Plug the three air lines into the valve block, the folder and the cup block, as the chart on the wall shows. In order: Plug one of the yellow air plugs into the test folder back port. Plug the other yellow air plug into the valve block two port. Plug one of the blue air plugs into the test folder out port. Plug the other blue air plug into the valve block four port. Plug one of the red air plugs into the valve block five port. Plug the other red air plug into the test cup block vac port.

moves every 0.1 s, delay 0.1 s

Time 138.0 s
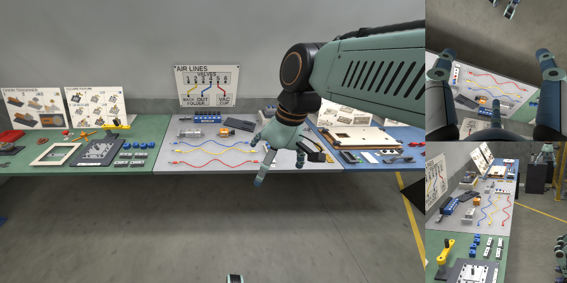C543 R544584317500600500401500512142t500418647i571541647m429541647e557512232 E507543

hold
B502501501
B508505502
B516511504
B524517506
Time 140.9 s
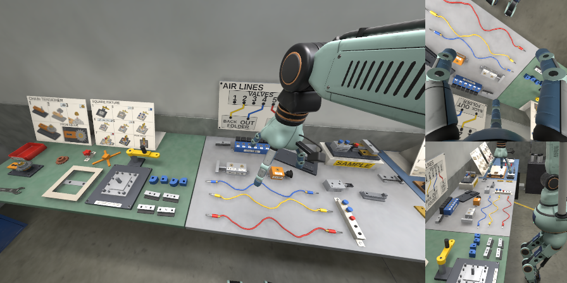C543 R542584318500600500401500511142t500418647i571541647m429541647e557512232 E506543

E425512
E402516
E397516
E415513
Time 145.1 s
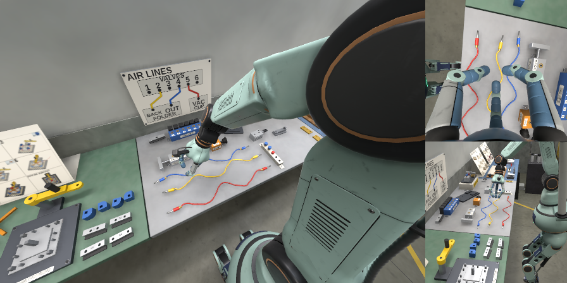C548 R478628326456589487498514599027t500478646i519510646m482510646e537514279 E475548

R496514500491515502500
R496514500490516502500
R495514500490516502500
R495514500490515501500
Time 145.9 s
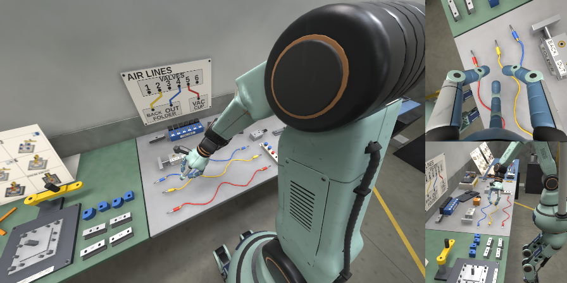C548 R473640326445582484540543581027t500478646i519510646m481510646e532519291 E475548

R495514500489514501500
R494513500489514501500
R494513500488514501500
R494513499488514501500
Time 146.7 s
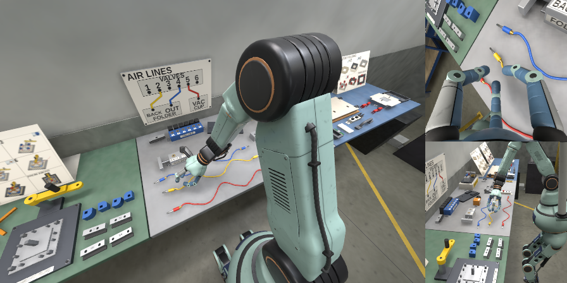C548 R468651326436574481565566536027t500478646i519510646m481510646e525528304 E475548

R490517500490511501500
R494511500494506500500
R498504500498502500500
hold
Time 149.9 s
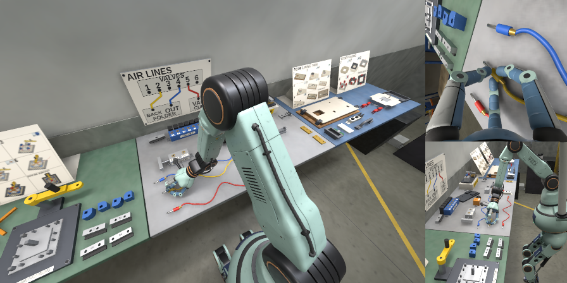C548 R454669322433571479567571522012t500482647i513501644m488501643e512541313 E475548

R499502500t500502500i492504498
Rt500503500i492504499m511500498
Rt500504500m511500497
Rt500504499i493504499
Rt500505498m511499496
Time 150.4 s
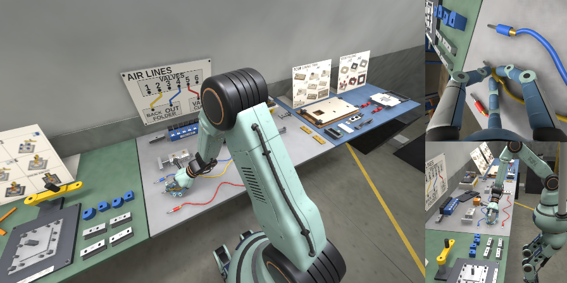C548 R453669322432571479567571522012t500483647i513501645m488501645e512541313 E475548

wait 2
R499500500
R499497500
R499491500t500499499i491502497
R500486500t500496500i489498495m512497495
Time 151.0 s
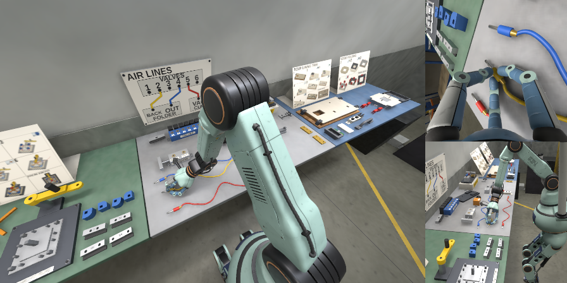C548 R453667322433571479567571522010t500486646i514505646m489501645e513540312 E475548

R501481499t500495501i487494494
R500478500t500498501i486493494m512498496
R500485500t500500501i485494494
Rt500501500i485494493
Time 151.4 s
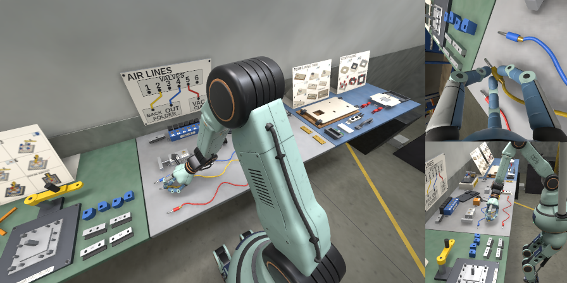C548 R453659322433571479567571522012t500481647i514502647m489499646e516534307 E475548

R500500500
hold
hold
hold
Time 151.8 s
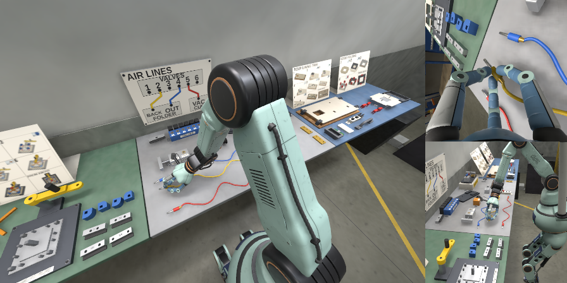C548 R453659322433571479567571522012t500482647i513501646m489499646e516534307 E475548

hold
hold
R500491500504499497500
R499482500509497494500
R499480501512496491500
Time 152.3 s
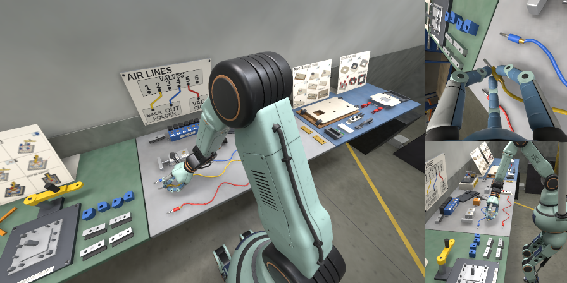C548 R453656322435574481569568525012t500482647i513501646m489499646e517532305 E475548

R499483503513495489500
R498485506514495489500
R497486509514495489500
R498487510514495489500
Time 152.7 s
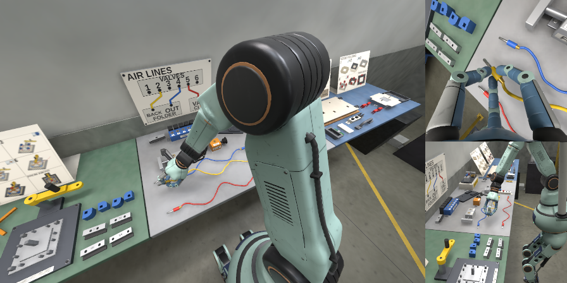C548 R453649325450587495576547545012t500482647i513501646m489499646e520523292 E475548

R498488511513494488500
R497489512513494488500
R497490513513494488500
R497491513513494487500
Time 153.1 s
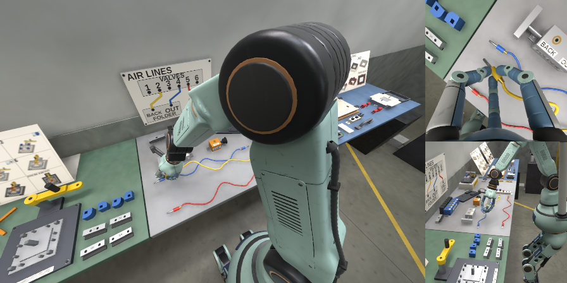C548 R452644330465593508577523559012t500482647i513501646m489499646e520521287 E475548

R498492513512494487500
R498492514512494487500
R497493515512494486500
R497494516511494486500
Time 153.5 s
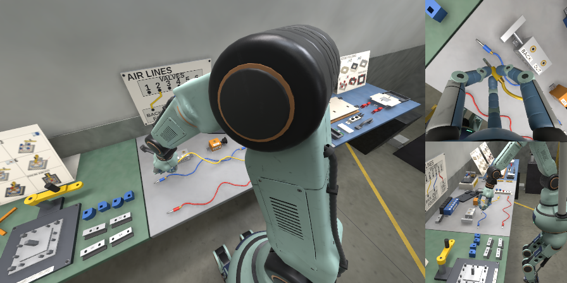C548 R451640336483596522573497568012t500482647i513501646m489499646e516522286 E475548

R497495516511494486500
R497497516511494486500
R496499516511494485500
R496501516510494485500
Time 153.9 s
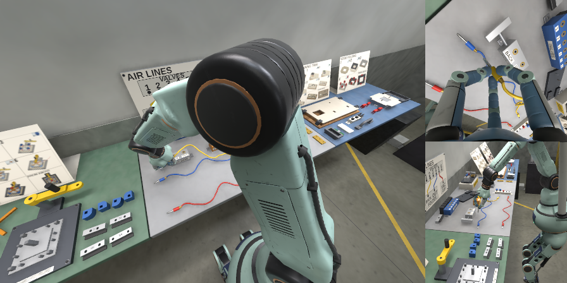C548 R450639344500593537563472572012t500482647i513501646m489499646e509526287 E475548

R496501515510494485500
R497501515509494485500
R496502515509495484500
R496503515509495484500
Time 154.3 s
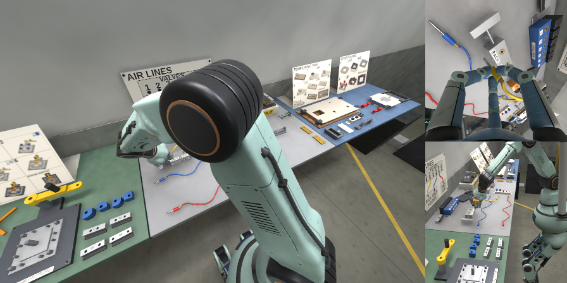C548 R449639351517585549548449572012t500482647i513501646m489499646e500532289 E475548

R496504516509495484500
R497504516508495484500
R497505516507495484500
R497505518506496487500
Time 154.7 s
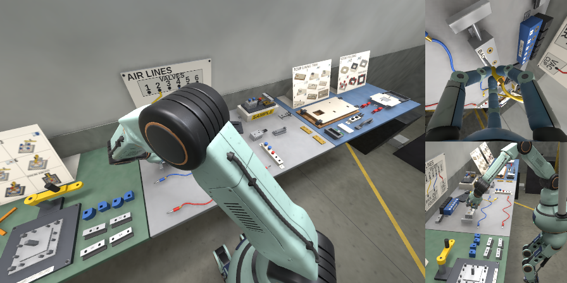C548 R448641358532573560528432568012t500482647i513501646m488499646e491541292 E475548

R497505520504498491500
R498503513502499496500
hold
R500500500
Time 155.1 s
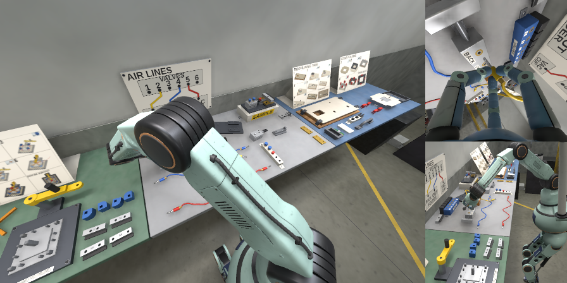C548 R448642364537568563521428566012t500482647i513501646m488499646e487546294 E475548

hold
hold
hold
hold
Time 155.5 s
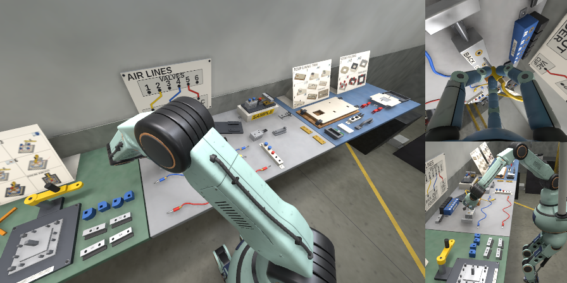C548 R448642364536568563521428566012t500482647i513501646m488499646e487546294 E475548

hold
hold
hold
hold
hold
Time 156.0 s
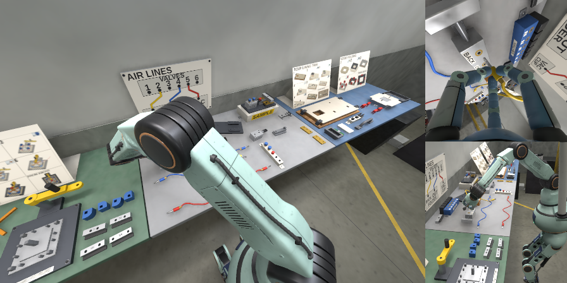C548 R448642364536568563521428566012t500482647i513501646m488499646e487546294 E475548

hold
hold
hold
hold
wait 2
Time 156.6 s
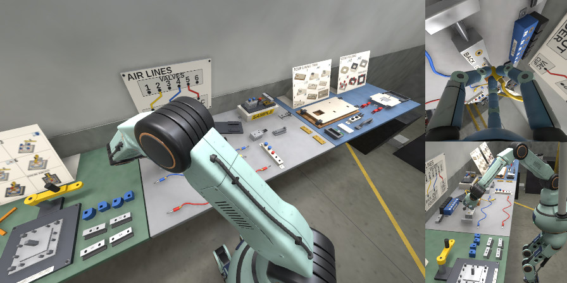C548 R448642364536568563521428566012t500482647i513501646m488499646e487546294 E475548

hold
hold
hold
hold
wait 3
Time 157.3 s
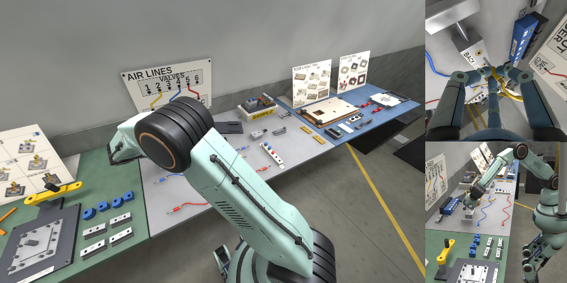C548 R448642364536568563521428566012t500482647i513501646m489499646e487546294 E475548

hold
hold
hold
R502505500
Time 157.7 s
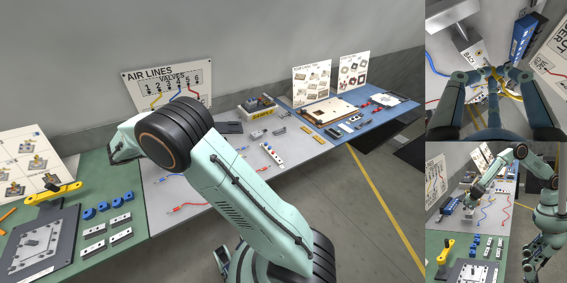C548 R448642364536568563521428566012t500482647i513501646m489499646e487546294 E475548

R504510500
R503511501
R502509500
R501507500
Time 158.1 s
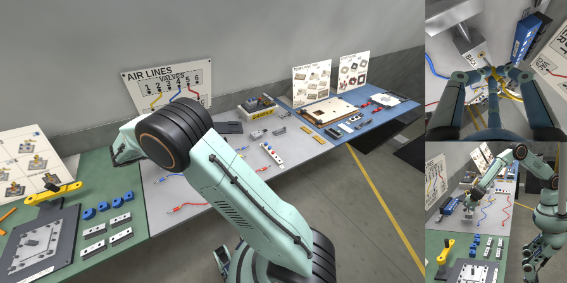C548 R449646364536568563521428566012t500482647i513501646m489499646e487548295 E475548

R500505500
R500504500
R500504500
hold
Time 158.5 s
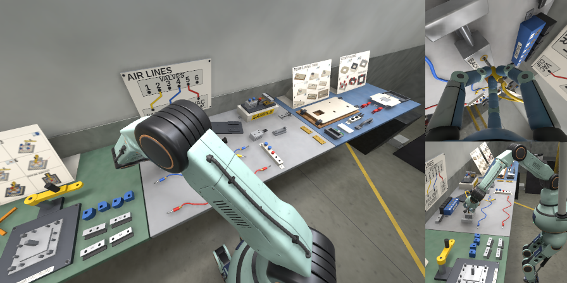C548 R449648364536568563521428566012t500482647i513501646m489499646e486549295 E475548

hold
hold
hold
hold
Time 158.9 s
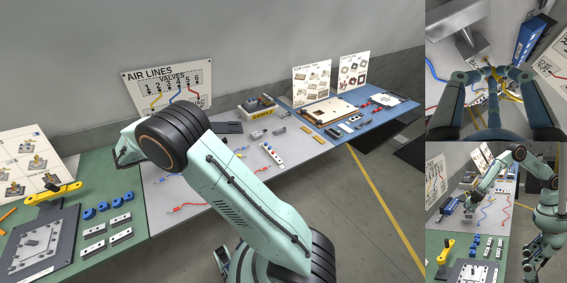C548 R449648364536568563521428566012t500482647i513501646m489499646e486549295 E475548

R499502499501500499500
R499504499502500498500
R499506499502500499500
R500506499
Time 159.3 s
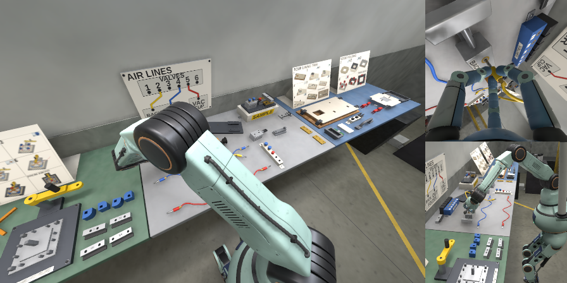C548 R449650364537567564520426565012t500482647i513501646m489499646e484550295 E475548

R500506499501500500500
R500507500
hold
hold
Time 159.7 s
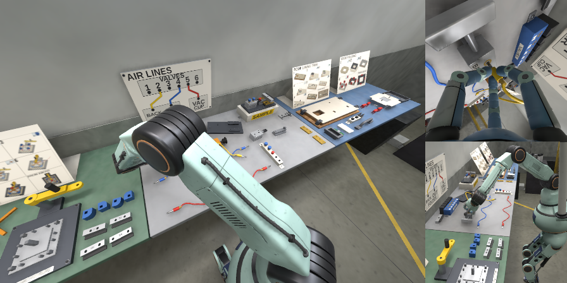C548 R449652364537566565520426564012t500482647i512502646m488499646e484552296 E475548

hold
hold
hold
hold
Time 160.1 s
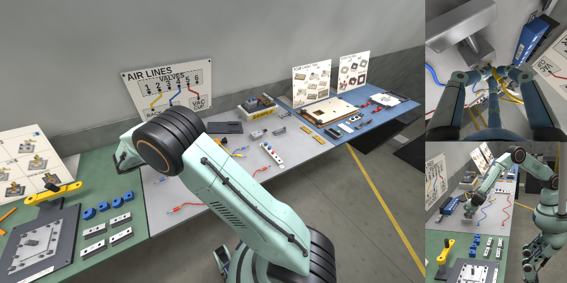C548 R449652364537566565520426564012t500482647i512502646m488499646e484552295 E475548

R501501501495502504500i492497496m507499497
R501499502490504509500i499500500m501500500
R501494503488505511500t500498500i502501500m498501500
R501490503488506512500t500495500i503502500m497502500
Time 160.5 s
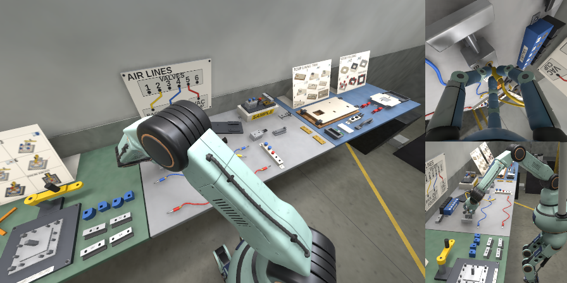C548 R449651364533577555530436571014t500482647i514502647m487499647e488548297 E475548

R501488502488505512500t500499500
R501490502489505511500
R501495502493503507500i503503500m496505500
Ri502504500m498506500
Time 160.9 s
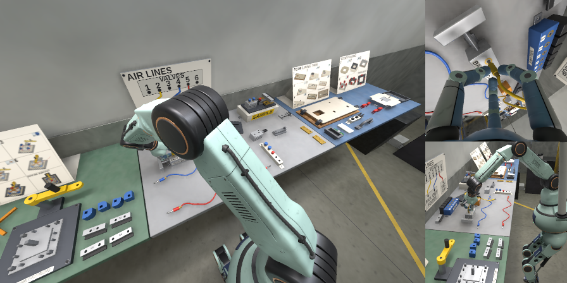C548 R449648364524588541544452576018t500481647i516504646m484502647e494543299 E475548

Ri501505500m499507500
hold
Ri499502500
hold
Rm500501500
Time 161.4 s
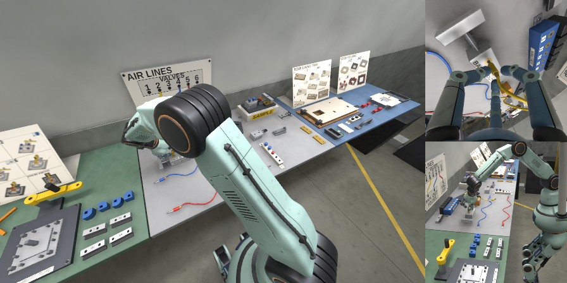C548 R449648364523588541544453576021t500481647i516509646m484509647e494543299 E475548

R501500499i500501500
hold
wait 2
Rt500505500i496498500m505498500
R500501500
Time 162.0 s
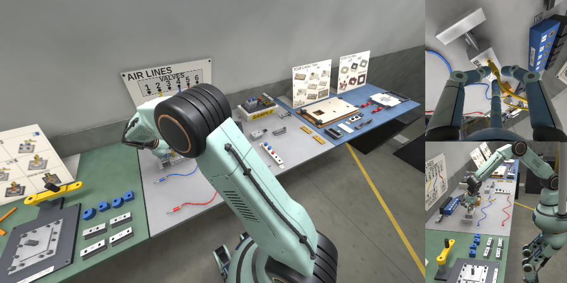C548 R449648364523588541544453576021t500482647i516509647m484509647e494543299 E475548

Rt500505500m505497500
Rt500505500i496497500m505497500
Rt500505500i496497500m505497500
Rt500505500i496497500m505497500
